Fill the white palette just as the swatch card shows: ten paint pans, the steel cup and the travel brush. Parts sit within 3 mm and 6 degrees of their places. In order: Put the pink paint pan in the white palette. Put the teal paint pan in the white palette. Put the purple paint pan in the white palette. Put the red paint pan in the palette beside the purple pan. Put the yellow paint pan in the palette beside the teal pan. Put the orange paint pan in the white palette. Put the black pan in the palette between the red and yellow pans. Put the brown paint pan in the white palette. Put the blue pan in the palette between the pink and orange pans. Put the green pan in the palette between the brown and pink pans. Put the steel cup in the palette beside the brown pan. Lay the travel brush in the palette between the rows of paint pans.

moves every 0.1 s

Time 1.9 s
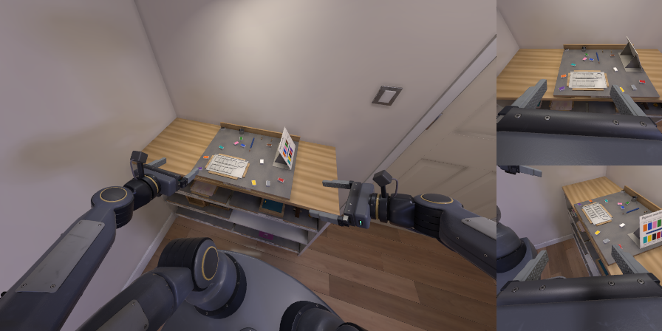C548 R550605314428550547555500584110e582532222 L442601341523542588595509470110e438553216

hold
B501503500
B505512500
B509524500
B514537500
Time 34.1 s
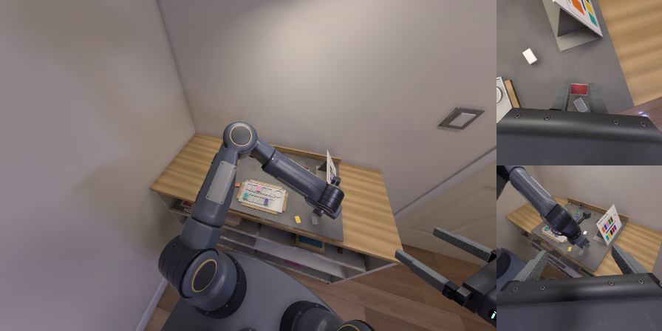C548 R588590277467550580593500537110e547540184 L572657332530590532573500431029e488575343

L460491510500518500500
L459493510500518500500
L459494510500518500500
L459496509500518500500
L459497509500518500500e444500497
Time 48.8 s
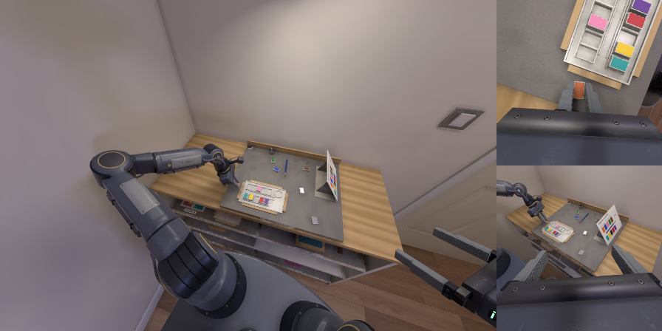C548 R588590277468550580593500537110e548540184 L485668368538593499497501400018e402589326

L501487499500499500500
L503485500500492500500
L504488500500485500500
L506489500500481500500
L508491499500481500500
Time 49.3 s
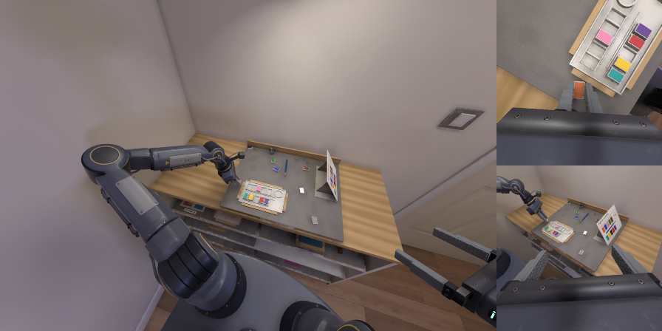C548 R588590277468550580593500537110e548540184 L487661368537593507519500402018e403581323

L509492499500481500500
L510494499500480500500
L510495499500480500500
L510496499500480500500e516481501
L510497499500481500500e517483503
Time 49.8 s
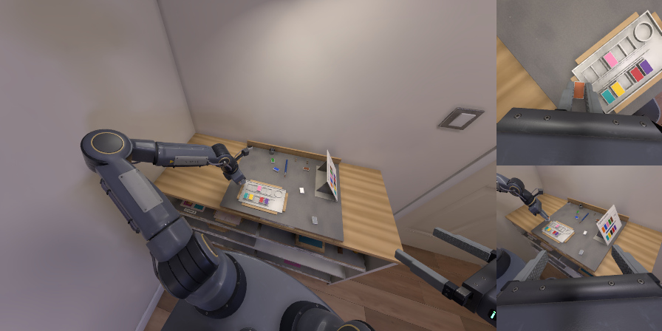C548 R588590277468550580593500537110e548540184 L492659368532593520553500415018e411569323

L510498498500481500500e519483504
L511499498500480500500e521484505
L510500498500480500500e521488506
L510501498500480500500e520491508
L509502498500480500500e519495510
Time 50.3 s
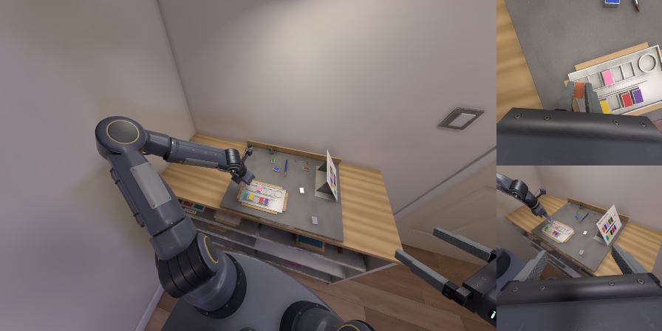C548 R588590277468550580593500537110e547540184 L497659367523593530579500439018e422562327

L508505498500480500500
L507506498500480500500
L505507499500480500500
L502507499500481500500
L500505499500488500500
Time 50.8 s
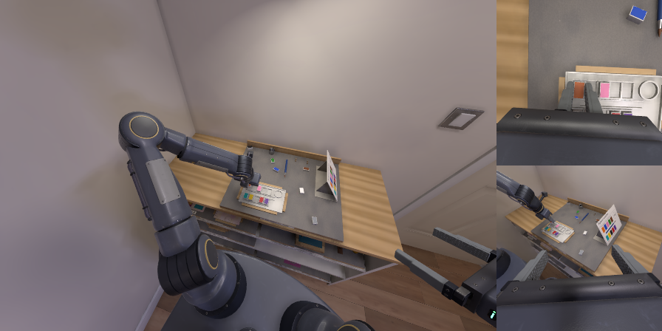C548 R588590277468550580593500537110e547540184 L500663367511593536595500470018e431563333

hold
hold
hold
L500504500
L499509499
L499509499
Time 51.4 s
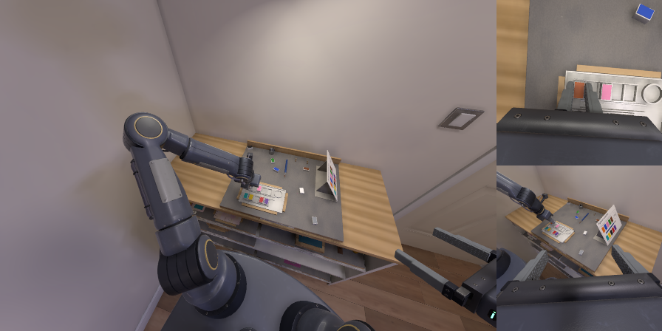C548 R588590277468550580593500537110e547540184 L500666366510593536596500471018e432564334

L500506499500500500510
hold
hold
hold
hold
hold
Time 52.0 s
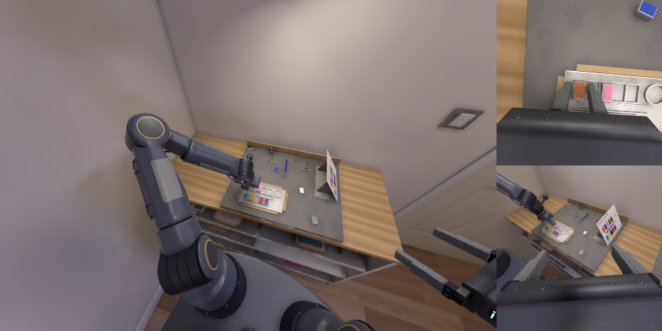C548 R588590277468550580593500537110e547540184 L500667367510593536596500471028e432565335

L500492500
L500484504
L499481517502498499500e496494493
L500481531503496499515e497500498
L500486542504495499500e500505504
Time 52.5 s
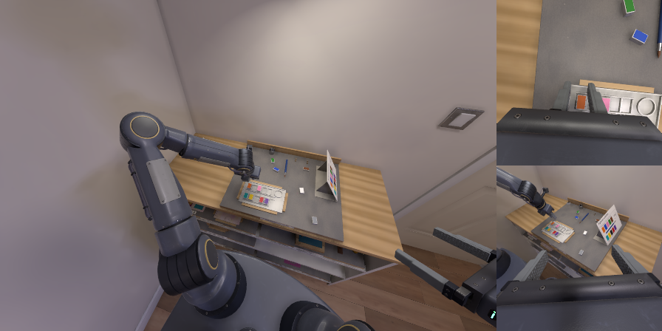C548 R588590277468550580593500537110e548540184 L500660374510592538597500474028e431563333

L500490548504495499500e503509509
L499493551504495499500e505513512
L500495551504495499500e506515513
L500497551504494499500e509518515
L500498550504494499500
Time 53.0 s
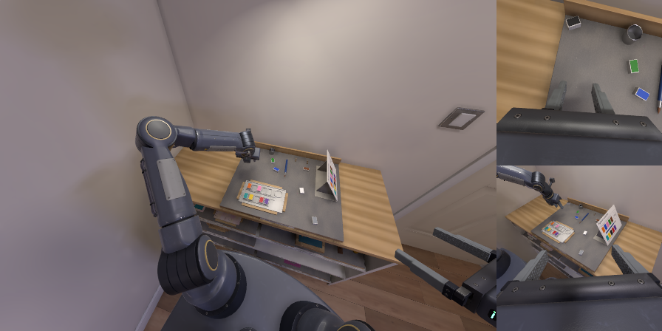C548 R588590277468550580593500537110e547540184 L500657403507589545599500485043e434570339

L500499550504495500500
L500500549504495500500
L499502549504495499500
L500503548504495499500
L500505539505495500500
